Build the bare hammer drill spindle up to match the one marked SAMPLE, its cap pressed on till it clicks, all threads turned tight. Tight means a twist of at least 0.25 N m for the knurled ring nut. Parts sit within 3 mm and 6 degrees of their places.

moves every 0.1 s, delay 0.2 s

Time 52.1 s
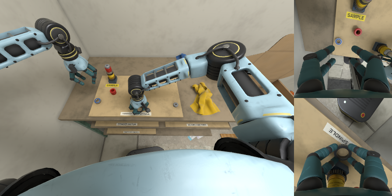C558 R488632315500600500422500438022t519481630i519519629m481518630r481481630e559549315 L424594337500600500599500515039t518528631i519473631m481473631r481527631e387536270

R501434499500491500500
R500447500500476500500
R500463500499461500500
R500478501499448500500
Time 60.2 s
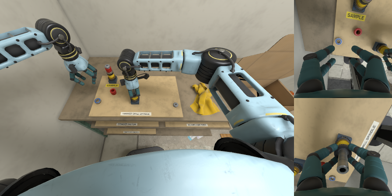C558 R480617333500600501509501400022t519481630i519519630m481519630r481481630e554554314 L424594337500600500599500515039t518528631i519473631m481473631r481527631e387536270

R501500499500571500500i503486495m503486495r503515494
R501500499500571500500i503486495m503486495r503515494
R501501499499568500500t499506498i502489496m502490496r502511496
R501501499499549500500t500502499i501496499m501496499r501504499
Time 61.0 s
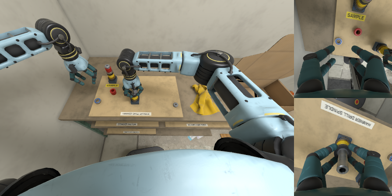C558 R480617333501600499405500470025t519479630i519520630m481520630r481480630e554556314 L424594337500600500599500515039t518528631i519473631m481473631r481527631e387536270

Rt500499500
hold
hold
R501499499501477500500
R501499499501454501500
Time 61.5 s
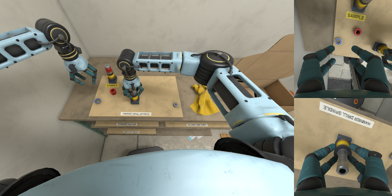C558 R480617333501600499405500470030t519477630i519523630m481522630r481478630e554556314 L424594337500600500599500515039t518528631i519473631m481473631r481527631e387536270

R501499499500437501500
R501499499500431500500
R501499499500429500500
R501499499500428500500
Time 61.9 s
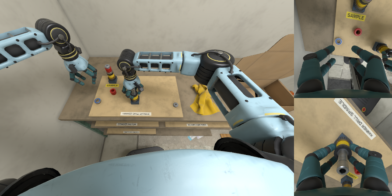C558 R480617333500600500431500428030t519477630i519523630m481522630r481477630e554555314 L424594337500600500599500515039t518528631i519473631m481473631r481527631e387536270

R501500499500428500500
R501500499500428500500
R501500499500429500500m500502500r500499500
R502499499500429500500
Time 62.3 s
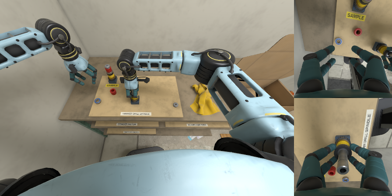C558 R480617333501600500517500401030t519477630i519523630m481522630r481477630e554555314 L424594337500600500599500515039t518528631i519473631m481473631r481527631e387536270

R502499499500429501500
R501499499500428501500i500501500
R501499499500428501500t500499501
R501499499500428500500i500502501m500501501r500499501
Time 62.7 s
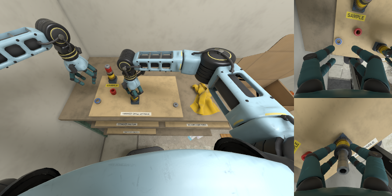C558 R480617333500600500584500446030t519477630i519523630m481524630r481477630e554554314 L424594337500600500599500515039t518528631i519473631m481473631r481527631e387536270

R501499499500429500500t500498501r500498501
R501500499500429500500m500501501
R501500499500428501500m500501500
R501500499500428501500i500501500
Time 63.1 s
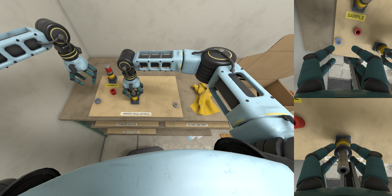C558 R480617333500600500599500516034t519475631i519525631m481525631r481475631e554553314 L424594337500600500599500515039t518528631i519473631m481473631r481527631e387536270

R501499499500428501500r500499500
R501499499500429500500
R501499500500429500500
R501500500500429500500
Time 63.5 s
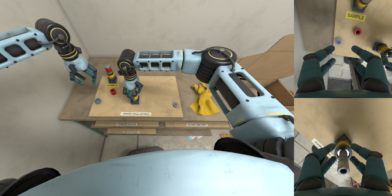C558 R480617333500600500546500589035t519475631i519526631m481526631r481474631e554553314 L424594337500600500599500515039t518528631i519473631m481473631r481527631e387536270

R501500499500428501500
R501500499500428501500
R502499499500428500500
R502499499500432500500
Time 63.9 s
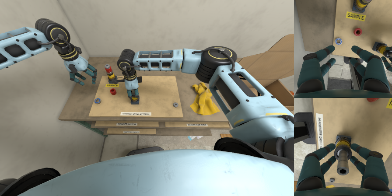C558 R480617333500600500475500597035t519475631i519526631m481526631r481474631e554553314 L424594337500600500599500515039t518528631i519473631m481473631r481527631e387536270

R501499499500452500500
R501500499500474500500
hold
Rt500504500i500496500m500496500r500504500
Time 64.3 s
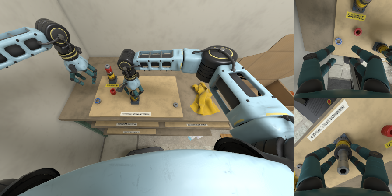C558 R480617333500600500419500558035t519475631i519526631m481526631r481474631e554553315 L424594337500600500599500515039t518528631i519473631m481473631r481527631e387536270

R501499499
Rt500505500i500496500m500496500r500504500
Rt500504500i500496500m500496500r500504500
Rt500505500i500496500m500501500r500504500
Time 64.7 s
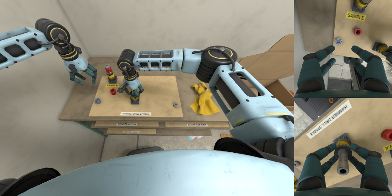C558 R480617333500600500416500554029t519478631i519523631m481523631r481477631e554553314 L424594337500600500599500515039t518528631i519473631m481473631r481527631e387536270

Rt500499500i500496500m500501500r500501500
Rt500502499i500497499m500495499r500504499
Rt500507498i500490497m500487497r500510497
R501500499500504500500t500510497i500487496m500484495r500514495
R501499499500523500500
R501499499500545500500i500488496
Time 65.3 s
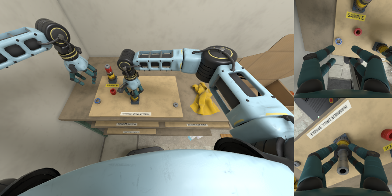C558 R480617333500600500416500555023t519481631i519520631m481521631r481480631e554553314 L424594337500600500599500515039t518528631i519473631m481473631r481527631e387536270

R501499499500562500500r500513496
R501499499500569500500t499509497i500486495m500485495r500515495
R501499499500571500500t499510496i500484494m500483494r500517494
R501499499500571500500t499511496i500483493m500482493r500518493
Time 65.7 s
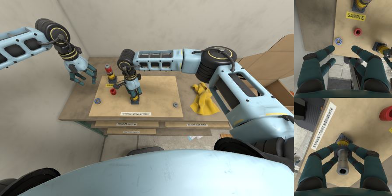C558 R480617333500600499462501593021t519482630i519519630m481520631r481480630e554553314 L424594337500600500599500515039t518528631i519473631m481473631r481527631e387536269

R501499499501571500500
R501499499501572500500e500498500
R501499499501572500500
R501499499500572500500
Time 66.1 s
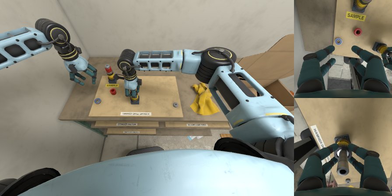C558 R480617333500600500533500594020t519482630i519519630m481520630r481481630e554553314 L424594337500600500599500515039t518528631i519473631m481473631r481527631e387536269

R501499499500572500500
R501499499500572500500
R501499499500572500500
R501499499500571500500
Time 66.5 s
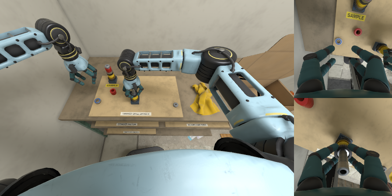C558 R480618333500600500596500529020t519482630i519519630m481520630r481481630e554553314 L424594337500600500599500515039t518528631i519473631m481473631r481527631e387536269

R501499498500571500500
R501499498501572500500
R501499498500572500500
R501499499500572500500
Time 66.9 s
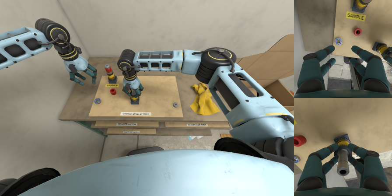C558 R480618333500600500586500449020t519482630i519519630m481520630r481481630e554554314 L424594337500600500599500515039t518528631i519473631m481473631r481527631e387536269

R501499499500571500500
R501499499500572499500
R501499499500572499500
R501499499500572500500
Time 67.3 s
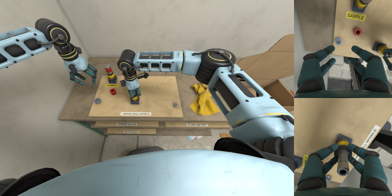C558 R480618333500600500520500402020t519482630i519519630m481520630r481481630e554555314 L424594337500600500599500515039t518528631i519473631m481473631r481527631e387536269

R501499499500571500500
R501499499500571500500
R500499499500572500500
R500499499500568500500t499508497i500487495m500486495r500514495e498500500
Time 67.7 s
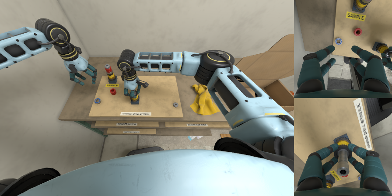C558 R480618333500600500450500414020t519482630i519519630m481520630r481481630e554556314 L424594337500600500599500515039t518528631i519473631m481473631r481527631e387536269

R501499499500549500500t500503499i500496499m500495499r500505499
Rt500499500i500501500m500501500r500499500
R501499499500510500500t500497500i500503500m500503500r500497500
Rt500496500i500504500m500504500r500496500
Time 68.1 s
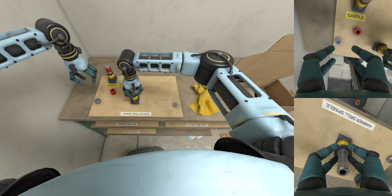C558 R480618333501600500406500466022t519481630i519519630m481521631r481480631e554556314 L424594337500600500599500515039t518528631i519473631m481473631r481527631e387536270

hold
Rt500498500i500503500m500503500r500497500
Rt500498500m500501500
Rt499498500m500501500
Rt499498500i500501500r500499500
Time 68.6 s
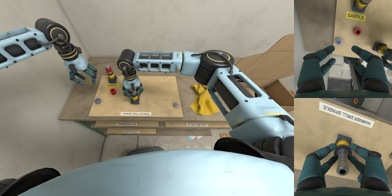C558 R480617333501600500404500471030t519477630i519524631m481525631r481476631e554556314 L424594337500600500599500515039t518528631i519473631m481473631r481527631e387536270

hold
Ri500501500
Rt500499500
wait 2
R501499499500477500500
R501499499500454500500
R501499499500436500500
R501500499500430500500
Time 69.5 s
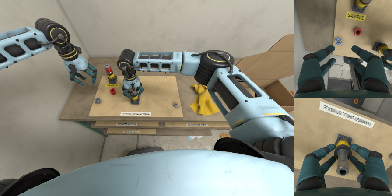C558 R480617333501600500409500459035t518474630i519526631m481525631r481474631e554555314 L424594337500600500599500515039t518528631i519473631m481473631r481527631e387536270

R501500499500429501500
R501500499500428501500
R501499499500428500500
R501499499500428500500
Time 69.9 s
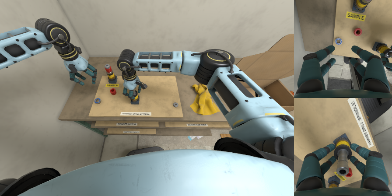C558 R480617333501600500456500410035t518474630i519526631m481525631r481474631e554555314 L424594337500600500599500515039t518528631i519473631m481473631r481527631e387536270

R501499499500429500500
R501500499500429500500
R501500499500429500500
R501499499500428501500
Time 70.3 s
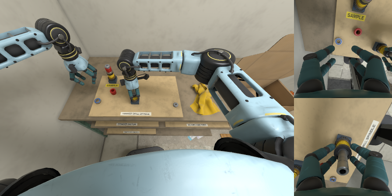C558 R480617333500600500546500411035t518474630i519526631m481525631r481474631e554554314 L424594337500600500599500515039t518528631i519473631m481473631r481527631e387536270

R501499499500428501500
R501499499500428501500
R501499499500429500500
R501499500500429500500
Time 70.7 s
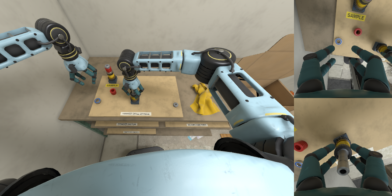C558 R480617333500600500594500465035t518474630i519526631m481525631r481474631e554554314 L424594337500600500599500515039t518528631i519473631m481473631r481527631e387536270

R501499500500429501500
R501500499500428501500
R502500499500428501500
R502500499500428500500
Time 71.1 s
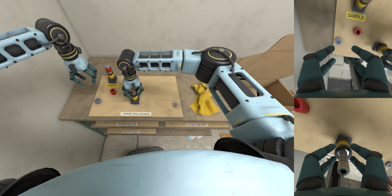C558 R480617333500600500589500545035t518474630i519526631m481525631r481474631e554553314 L424594337500600500599500515039t518528631i519473631m481473631r481527631e387536270

R501499499500429500500
R501499499500429500500
R501499499500428501500
R501500499500428501500
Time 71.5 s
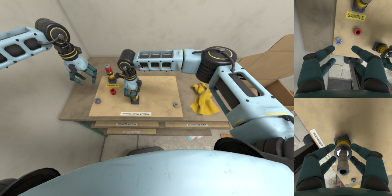C558 R480617333500600500516500599035t518474630i519526631m481525631r481474631e554553314 L424594337500600500599500515039t518528631i519473631m481473631r481527631e387536270

R501500499500428500500
R501500500500432500500
R501499500500452500500
R501499499500474500500
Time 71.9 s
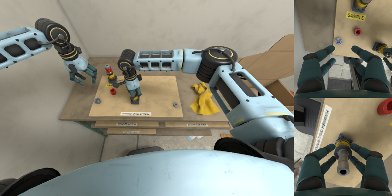C558 R480618333500600500438500578035t518474630i519526631m481525631r481474631e554553314 L424594337500600500599500515039t518528631i519473631m481473631r481527631e387536270

hold
Rt500505500i500496500m500496500r500504500
Rt500509500
Rt500504500m500496500r500504500
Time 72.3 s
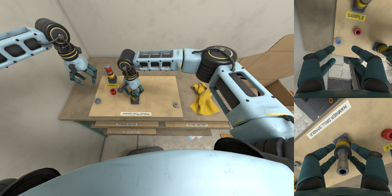C558 R480617333500600500416500554035t518474630i519526631m481525631r481474631e554553314 L424594337500600500599500515039t518528631i519473631m481473631r481527631e387536270

Rt500499500i500496500m500496500r500504500
Rt500498500m500501500r500504500
Rt500499500i500501500m500499500r500501500
Rt500505499i500494498m500492498r500507498
Rt500511497i500486495m500484495r500515495
R501500499500504500500t500513495i500481493m500480492r500520492
R501499499500523500500t500512496m500481493
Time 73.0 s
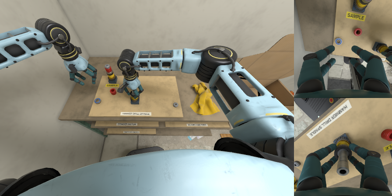C558 R480617333500600500416500554026t518479631i519521630m481522631r481479631e554553315 L424594337500600500599500515039t518528631i519473631m481473631r481527631e387536270

R501499499500545500500
R501499499500562500500t500510497m500481493r500518493
R501499499500569500500
R501499499500571500500t499509497
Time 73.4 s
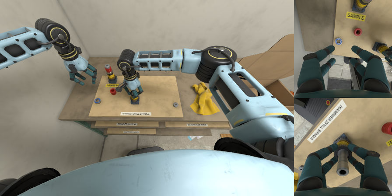C558 R480618332500600499437501577021t519482630i519519630m481521630r481480630e554553314 L424594337500600500599500515039t518528631i519473631m481473631r481527631e387536269

R501499499501571500500
R502499499501572500500e501498500
R502499499501572500500
R502499499500572500500
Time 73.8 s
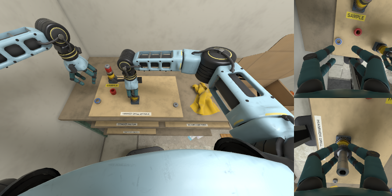C558 R480618333500600499503501600021t519482630i519519630m481521630r481480630e554553314 L424594337500600500599500515039t518528631i519473631m481473631r481527631e387536269

R501499499500571500500
R501499499500572500500
R501499498501572500500
R501499498501572500500
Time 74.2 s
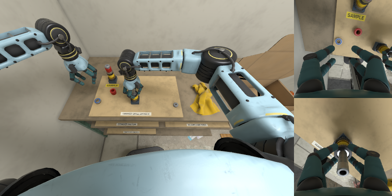C558 R480618333500600500576500565021t519482630i519519630m481521630r481480630e554553314 L424594337500600500599500515039t518528631i519473631m481473631r481527631e387536269

R501499498500571500500
R501499498500571500500
R501499498500572500500
R501499499500572500500
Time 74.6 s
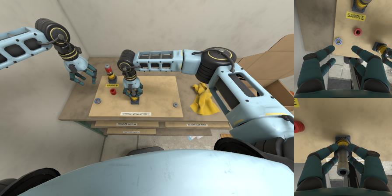C558 R480618333500600500599500488021t519482630i519519630m481521630r481480630e554554314 L424594337500600500599500515039t518528631i519473631m481473631r481527631e387536269

R501499499500572500500
R501499499500572500500
R500499499500572500500
R500499499500571500500
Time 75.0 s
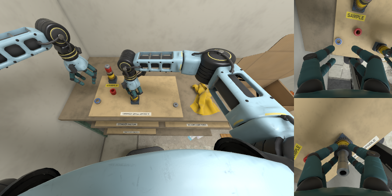C558 R480618333500600500549500413021t519482630i519519630m481520630r481480630e554555314 L424594337500600500599500515039t518528631i519473631m481473631r481527631e387536269

R500499499500571500500
R500499499500572500500
R501499499500572500500
R501499499500572500500e499500500
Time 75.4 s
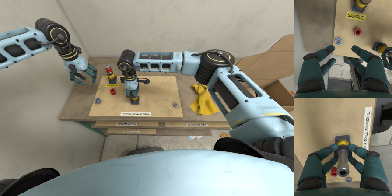C558 R480618333500600500469500405021t519482630i519519630m481520630r481480630e554556314 L424594337500600500599500515039t518528631i519473631m481473631r481527631e387536270

R501499499500568500500t499507498i501488496m501486495r501514495
R501499499500549500500t500502500i500496499m500495499r500505499
Rt500499500i500501500m500501500r500499500
Rt500497500i500503500m500503500r500497500
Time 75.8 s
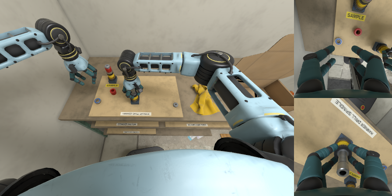C558 R480618333500600500410500457021t519481630i519519630m481521630r481480630e554556314 L424594337500600500599500515039t518528631i519473631m481473631r481527631e387536270

Rt500497500i500503500m500503500r500497500
hold
R501500500500500500500
hold
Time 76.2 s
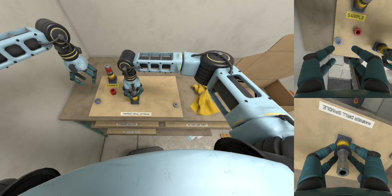C558 R480618333500600500404500471028t519478630i519522630m481524631r481477631e554556314 L424594337500600500599500515039t518528631i519473631m481473631r481527631e387536270

hold
R501499499
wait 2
R501499499500477500500
R501500499500454500500
R501500499500436500500
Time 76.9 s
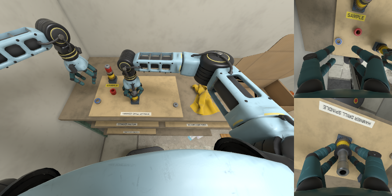C558 R480618333500600500405500470029t519478630i519523630m481524631r481476631e554556314 L424594337500600500599500515039t518528631i519473631m481473631r481527631e387536270

R501500499500430500500
R501499499500429500500t500499500i500501500r500499500
R501499499500429500500m500501500
R501499499500429500500i500501500
